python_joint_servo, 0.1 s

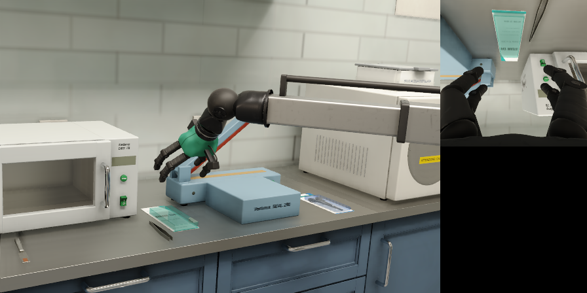R joints 4 197 251 -27 -59 -45, 1097 -163 152, 49 -43 -76, 66 75 0, 102, tips 18 -59 147, 18 59 147, -18 59 147, -18 -59 147. Torso joints 889. Camera 726 1132 486, 20 -96 -20, -97 -22 6
arm.servo_j([0.063, 0.197, 0.251, -0.479, -1.026, -0.779])
arm.gripper.move(0.102)
arm.move_thumb(0.018, -0.059, 0.147)
arm.move_index(0.018, 0.059, 0.147)
arm.move_middle(-0.018, 0.059, 0.147)
arm.move_ring(-0.018, -0.059, 0.147)
torso.move(0.889)

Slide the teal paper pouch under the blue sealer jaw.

arm.servo_j([0.075, 0.206, 0.260, -0.504, -1.035, -0.754])
arm.gripper.move(0.103)
arm.move_index(0.018, 0.060, 0.147)
arm.move_middle(-0.018, 0.060, 0.147)
